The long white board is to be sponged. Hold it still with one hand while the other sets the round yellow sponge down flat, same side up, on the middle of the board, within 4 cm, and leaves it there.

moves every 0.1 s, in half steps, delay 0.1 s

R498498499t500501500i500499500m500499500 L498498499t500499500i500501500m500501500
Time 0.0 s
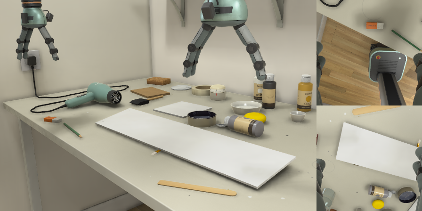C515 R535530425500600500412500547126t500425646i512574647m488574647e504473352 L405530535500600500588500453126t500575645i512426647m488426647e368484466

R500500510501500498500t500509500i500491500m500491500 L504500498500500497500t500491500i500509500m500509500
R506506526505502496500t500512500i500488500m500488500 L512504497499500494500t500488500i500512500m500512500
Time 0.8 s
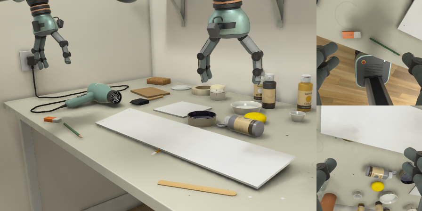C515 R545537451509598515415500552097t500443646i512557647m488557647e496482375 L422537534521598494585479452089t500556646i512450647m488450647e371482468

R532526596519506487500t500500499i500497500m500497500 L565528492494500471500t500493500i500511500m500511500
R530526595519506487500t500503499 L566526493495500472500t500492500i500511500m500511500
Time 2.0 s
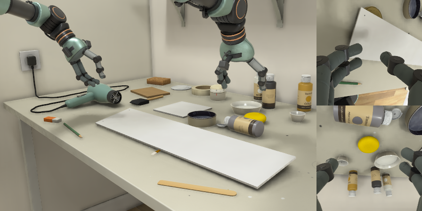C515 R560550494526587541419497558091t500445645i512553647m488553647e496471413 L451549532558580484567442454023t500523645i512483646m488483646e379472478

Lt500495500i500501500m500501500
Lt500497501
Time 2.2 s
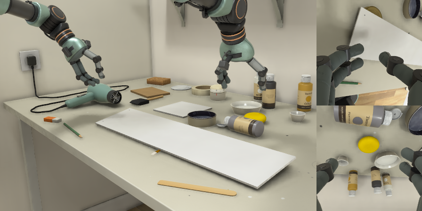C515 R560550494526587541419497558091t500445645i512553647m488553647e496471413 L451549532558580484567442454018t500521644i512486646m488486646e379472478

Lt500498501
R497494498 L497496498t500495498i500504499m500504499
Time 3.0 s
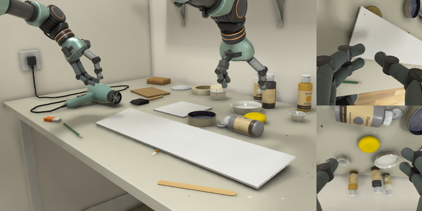C515 R560550493526587541419497558091t500445645i512553647m488553647e496472412 L451549532558580484567442454015t500517645i512485646m488485646e379472477

R501498498500494500500 L513498492506502499500
R507496497501488498500 L528500488510506500500
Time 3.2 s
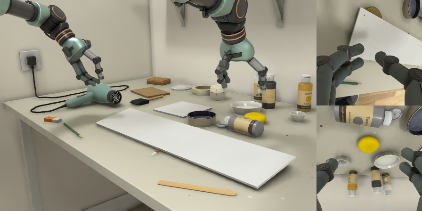C515 R561550493525587542418497557091t500445645i512553647m488553647e496471412 L452549531558580485567443453016t500517645i512484647m488484647e379473477

R511498495502482497500 L542502486516510499500
R511498495502482497500 L543502484516510499500
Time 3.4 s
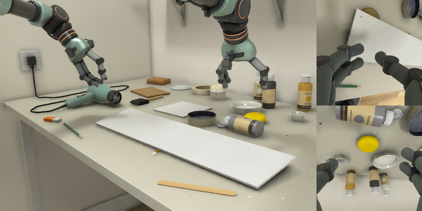C515 R561550493524587543415497553091t500445645i512553647m488553647e497470413 L456550531558581486566444449016t500517645i512484647m488484647e381472476

R508498496501486498500 L532502486512508501500
R504496498 L517500493507504500500
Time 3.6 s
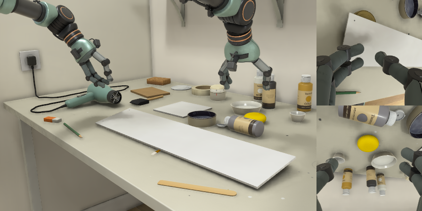C515 R563550493522586546412498547091t500445645i512553647m488553647e499468414 L461551529557581489564447443016t500517645i512484647m488484647e385470476

R498496499500496500500 L505498496
hold
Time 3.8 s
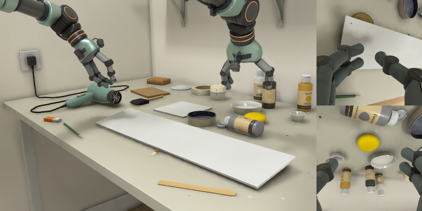C515 R564551493521586546411498546091t500445645i512553647m488553647e500467414 L462551529557581490563448442016t500517645i512484647m488484647e385470476

hold
hold
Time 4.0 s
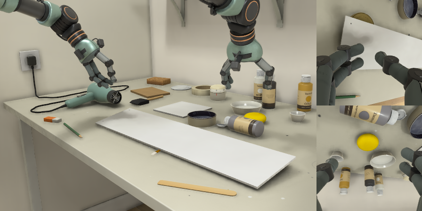C515 R564550494521586546411498545091t500445645i512553647m488553647e500466415 L462551529557581490563448442016t500517645i512484647m488484647e386470476

hold
R495496497
R493496495
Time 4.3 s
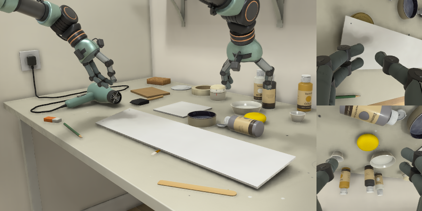C515 R564550493521586546411498545091t500445645i512553647m488553647e500466414 L462551529557581490563448442016t500517645i512484647m488484647e386470476

hold
hold
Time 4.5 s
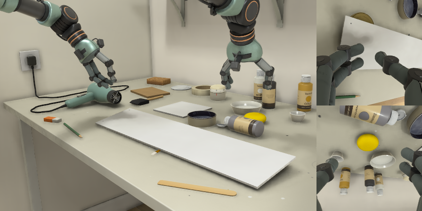C515 R563551493521586546411498545091t500445645i512553647m488553647e500467414 L462551529557581490563448442016t500517645i512484647m488484647e386470476

hold
hold
L497496498
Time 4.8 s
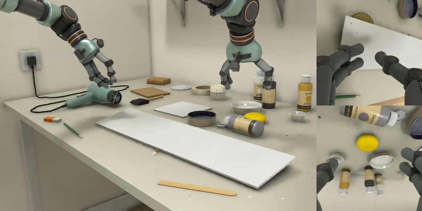C515 R563551493521586546411498545091t500445645i512553647m488553647e500467414 L462551529557581490563448442016t500517645i512484647m488484647e385470476

hold
Re499506502 Le500506500
Re498514496 Le500514497
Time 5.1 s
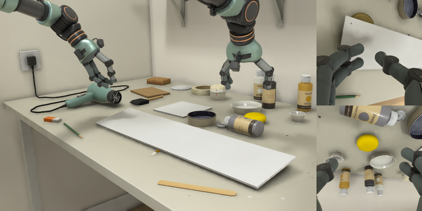C515 R563550493521586546411498545091t500445645i512553647m488553647e500467414 L462551529557581490563448442016t500517645i512484647m488484647e385470476

Re498520496 Le498518496
Re499520494 L498494499e498520496
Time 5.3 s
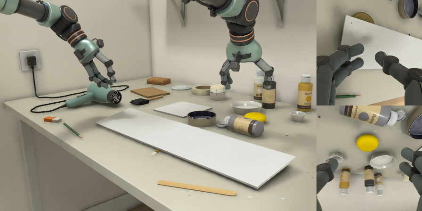C515 R563550493521586546411498545091t500445645i512553647m488553647e500469413 L462551529557581490563448443016t500517645i512484647m488484647e385472475

Re499524494 Le499524494
Re499526494 Le497526493
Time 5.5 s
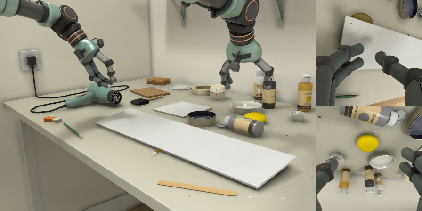C515 R563550493521586546411498545091t500445645i512553647m488553647e499472412 L462551529557581490563448443016t500517645i512484647m488484647e385474474

Re499528494 Le499528494
Re500530493 Le499532494
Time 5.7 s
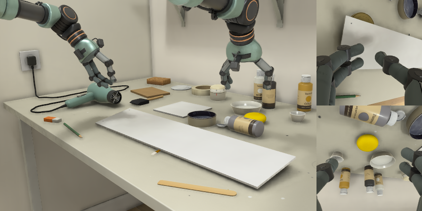C515 R563551493521586546411498545091t500445645i512553647m488553647e499477410 L462550529557581490563448442016t500517645i512484647m488484647e384479472

Re500532493 Le499534494
Re500534493 Le499536494
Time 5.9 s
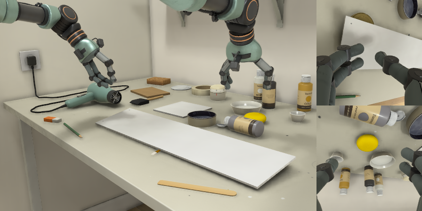C515 R563550493521586546411498545091t500445645i512553647m488553647e499481408 L462551529557581490563448443016t500517645i512484647m488484647e384483471

Re502536494 Le501536496
Re501536496 Le501538496
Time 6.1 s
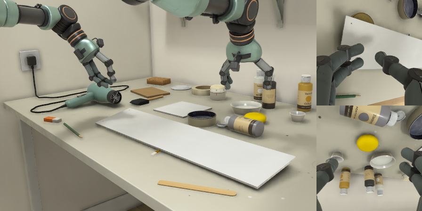C515 R563550493521586546411498545091t500445645i512553647m488553647e499485407 L462550529557581490563448442016t500517645i512484647m488484647e384487470

Re502538497 Le501540496
Re502540497 Le502542497
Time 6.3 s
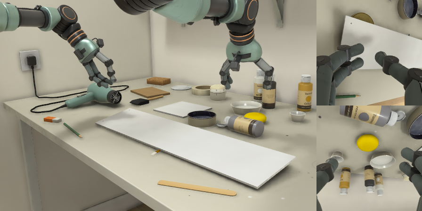C515 R563550493521586546411498545091t500445645i512553647m488553647e499489406 L462551529557581490563448442016t500517645i512484647m488484647e384492469

R498494499e504540498 Le503542500
R498494499e504540498 L498496499e503542500
